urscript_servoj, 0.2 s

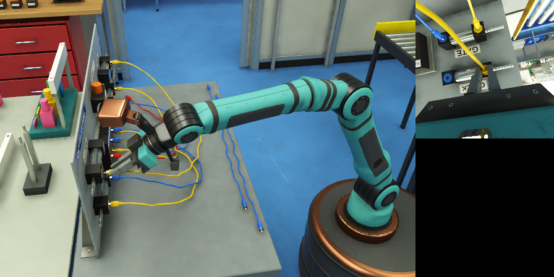R joints -32 25 63 -21 40 27, 949 497 1094, 79 22 -57, -27 96 0, 14. Camera 617 1256 1803, 9 -79 -61, -99 -11 0
servoj([-0.5622, 0.4326, 1.0980, -0.3734, 0.7015, 0.4631])
rq_move(223)

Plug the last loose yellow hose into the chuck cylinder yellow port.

servoj([-0.5590, 0.4538, 1.0700, -0.3733, 0.7010, 0.4579])
rq_move(255)
